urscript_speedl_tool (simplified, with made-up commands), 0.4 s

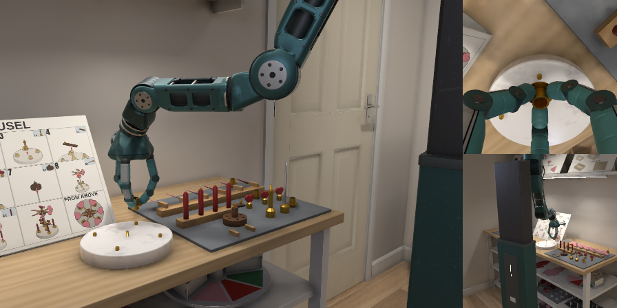R -218 270 886, 3 100 -2, 81 -4 -59, 16, tips 0 -14 152, 15 9 153, -15 9 153. Base. Camera 1162, 0 18 98, 100 0 0

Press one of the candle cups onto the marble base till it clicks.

speedl(in_tool([-0.002, 0.000, 0.053, -0.02, -0.01, 0.00]), a=5)
rq_move(253)
set_thumb([0.000, 0.000, 0.000])
set_index([0.000, 0.000, 0.000])
set_middle([0.000, 0.000, 0.000])
set_base([0.000, 0.000, 0.000])
